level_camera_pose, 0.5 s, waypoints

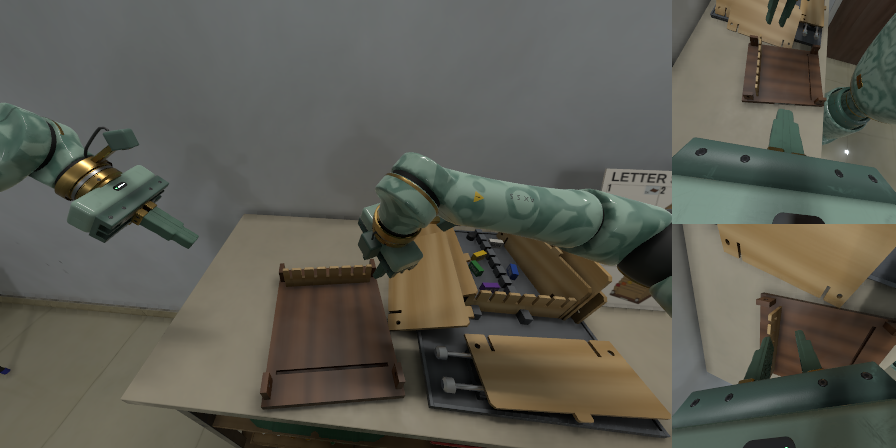R 74 347 305, -10 95 28, 41 30 -86, 32. L -239 254 276, 70 71 -7, -9 0 -100, 0. Base. Head 0 39. Camera 1259, 0 63 78, 100 0 0
R519587326490595528541530414032 L440564319570571493491500400000 B500500500 E500500

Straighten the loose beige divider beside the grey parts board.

R550586315463579549566559454032 L440564319570571493491500400001
